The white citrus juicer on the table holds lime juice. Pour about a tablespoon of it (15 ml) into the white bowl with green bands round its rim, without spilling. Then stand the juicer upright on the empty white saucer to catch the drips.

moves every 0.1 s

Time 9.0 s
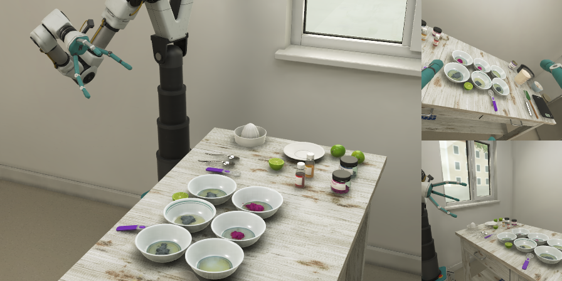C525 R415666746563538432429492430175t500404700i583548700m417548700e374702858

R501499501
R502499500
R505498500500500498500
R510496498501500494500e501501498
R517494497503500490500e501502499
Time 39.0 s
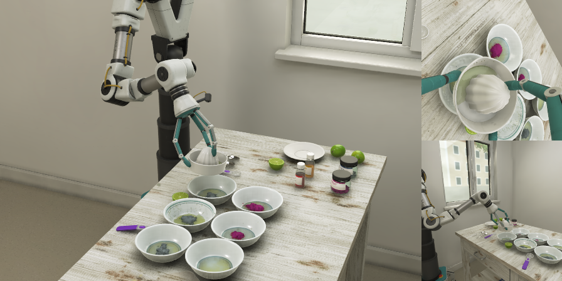C525 R498722708541579455475462411090t500438698i522515700m444535699e415704804

R537487555502491497500
R539489554502490497500
R540490553502489497500
R541491552503489497500e511505506
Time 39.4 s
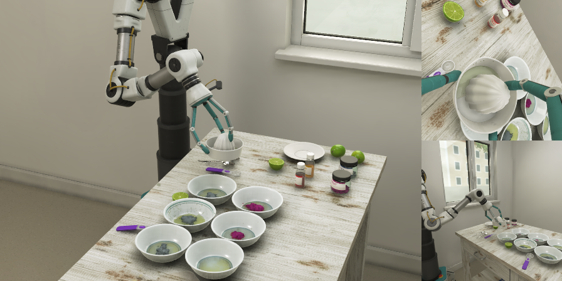C525 R510719724547579460483464408090t500438698i522515700m444535699e419707809

R543492550502488498500
R545493549502488498500
R547495548502487498500i453471475m554467489
R548495546502487498500
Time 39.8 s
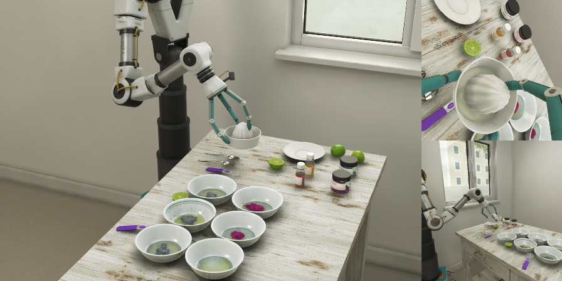C525 R525717741554578469495467406090t500438698i522515699m444535699e424708810

R550497545501486498500
R551499543501486499500
R552502541500486499500
R552503539500485500500
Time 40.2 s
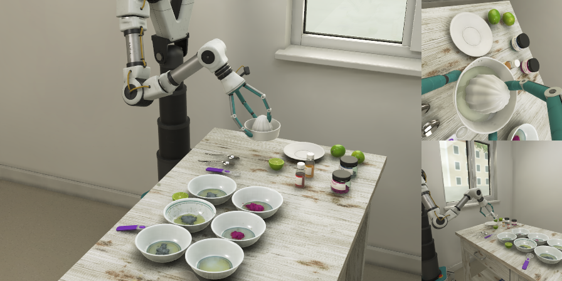C525 R545718757559578480511468406090t500438698i522515699m444535699e434709811

R553506538500485500500
R554509535500484500500
R554514533500485500500
R553518529500485499500
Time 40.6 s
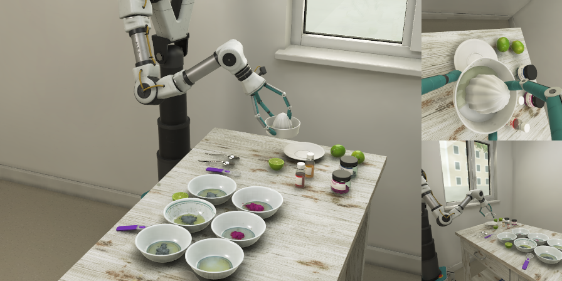C525 R561721768561578490526468409090t500438698i522515699m444535699e445708811

R550524525500487499500
R545528520500489499500
R535532515500493500500
R527532511500496500500
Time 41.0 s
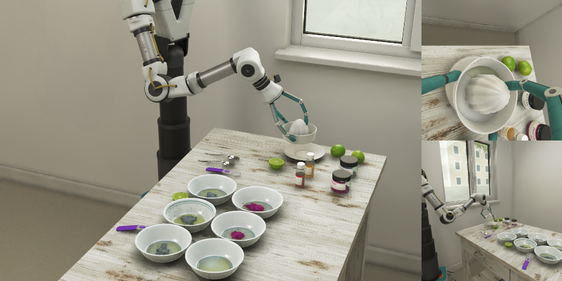C525 R578732776562578499539468413090t500438698i522515699m444535699e454706812

R517530507
R510526504500499499500
R504520502
R501514502
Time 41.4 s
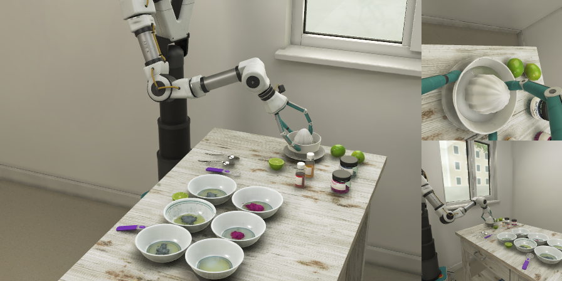C525 R582740777563578500540468414090t500438698i522515699m444535699e456706814

R500508502
R500506502
R500505502
R500505501
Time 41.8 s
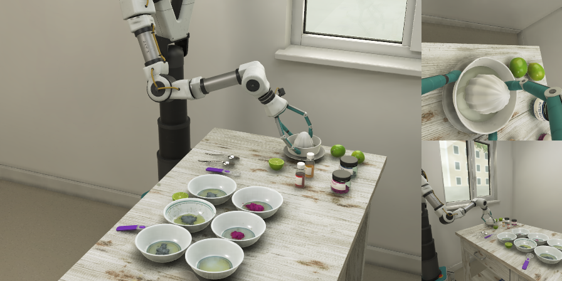C525 R582744777563578500540468414090t500438698i522515699m444535699e456707815

R500504501
R499503501
R499502502
R499501502
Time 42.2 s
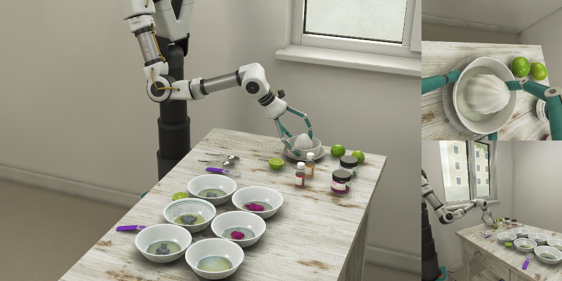C525 R582745777563578500540468414090t500439698i522515699m444535699e455707815

hold
hold
hold
R500499501
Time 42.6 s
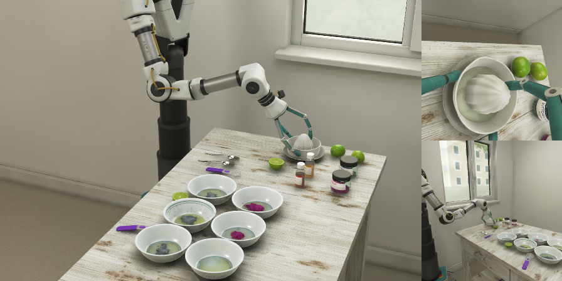C525 R582745777563578500540468414090t500439698i522516699m444535699e455707815

Rt500483499i497498498m495503501
Rt500477497i516509501m487507499
Rt500476496i517511501m485509498
R499500502t500481497i519513502m485510497
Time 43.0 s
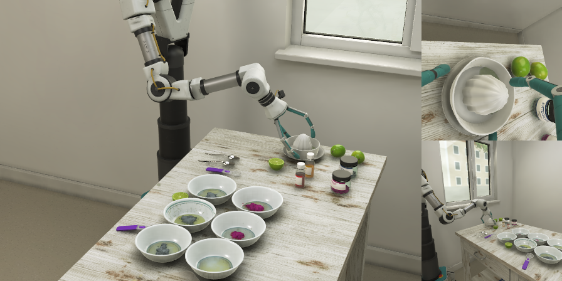C525 R582746777563578500540468414126t500416695i536524700m431542698e455707815

Rt500497502i511505500m496502500
Rt500505504i503500499m502497502
Rt500510504i500497499
Rt500507502i498497499m503497501
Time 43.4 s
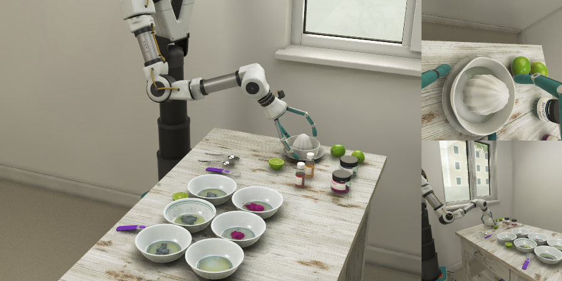C525 R582746777563578500540468414127t500419699i542525700m431540700e455707816

hold
Rm501499500
hold
hold
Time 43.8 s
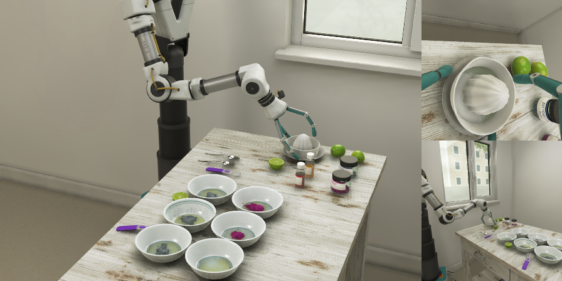C525 R582746777563578500540468414124t500421699i541524699m432540699e455707816

Rm501498500
hold
R501499501m502497500
hold
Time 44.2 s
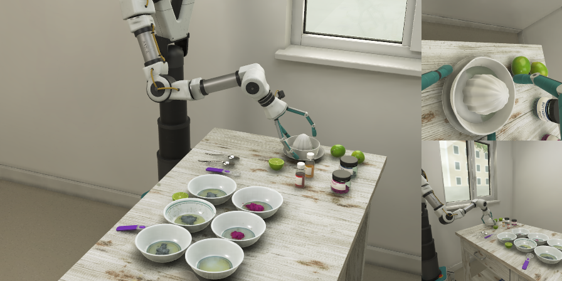C525 R582746777563578500540468414124t500421699i541524699m432539699e455707815

Rm503498501
Rm504499501
Rm505500502
hold
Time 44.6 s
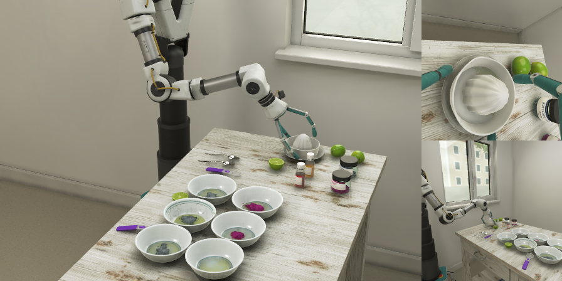C525 R582746777563578500540468414123t500421699i541524699m433539700e455707815

Rm504501501
Rt500507500i519511500m504497499
R499496502t500501500i527515500m499499499
R497492502t500494500i528516500m492502499
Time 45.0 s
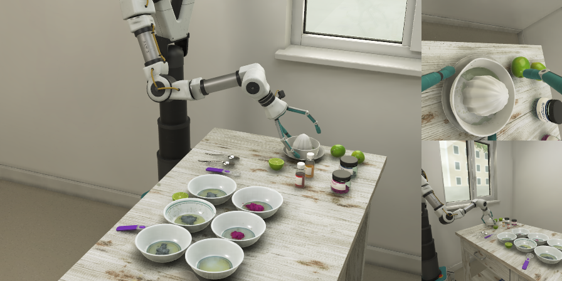C525 R582746777563578500540468414129t500425699i556533700m437537700e455707815

R494482501t500486500i521512500m486507500
R490472501t500487500i513508500m488507500
R487461501
R485454501
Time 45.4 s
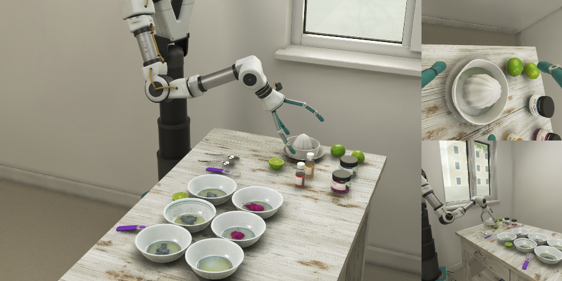C525 R579738777563578500540468414168t500409699i578545700m422545700e454707814

R484450501
R484449501
R485452502
R486454502e500491484
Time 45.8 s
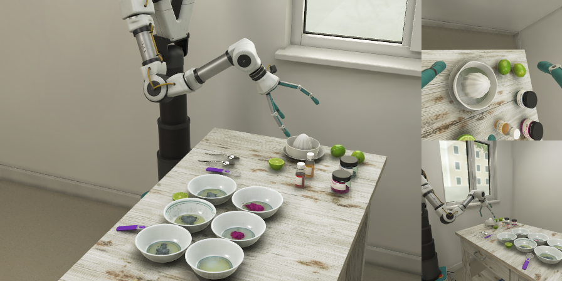C525 R574720777563578500539468414169t500409700i579546700m421545700e453705811

R489464502
R492475501
R496487502
hold
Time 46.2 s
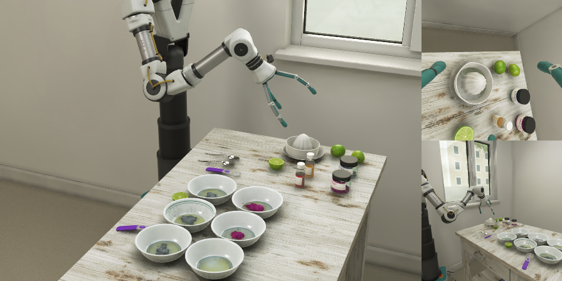C525 R571712777563578500539468414169t500409700i579546700m421545700e453703807

hold
hold
hold
hold
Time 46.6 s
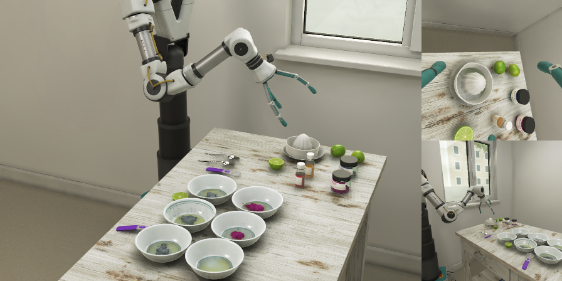C525 R571712777563578500540468414169t500409700i579546700m421545700e453703807

hold
hold
hold
hold
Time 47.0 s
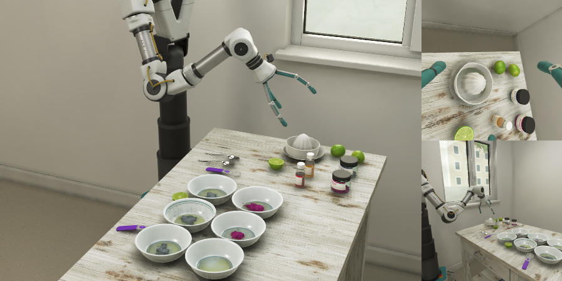C525 R571712777563578500540468414169t500409700i579546700m421545700e453703807

hold
hold
hold
hold
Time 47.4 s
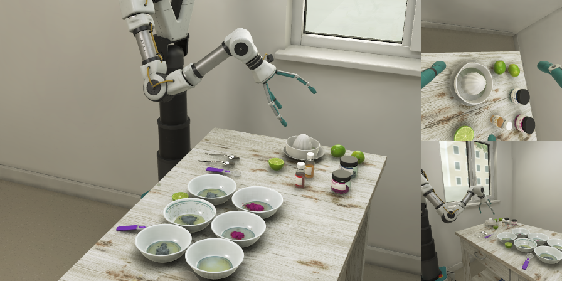C525 R571712777563578500540468414169t500409700i579546700m421545700e453703807

hold
hold
hold
hold
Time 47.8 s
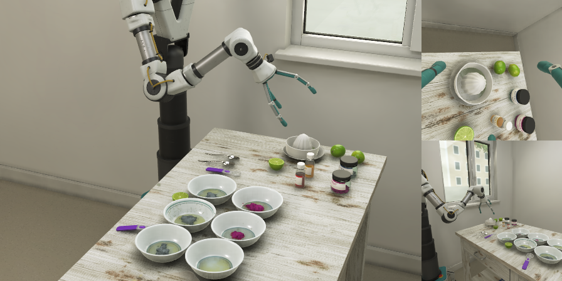C525 R571712777563578500540468414169t500409700i579546700m421545700e453703807

done
